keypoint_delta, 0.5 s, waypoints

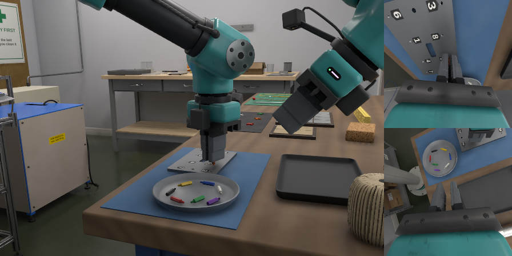R 136 92 461, -61 73 32, 50 5 86, 14. L 38 194 630, 0 100 -1, 72 0 -70, 5. Camera 224, 0 22 98, 100 2 0

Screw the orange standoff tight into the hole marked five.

L501500500475500497521500502
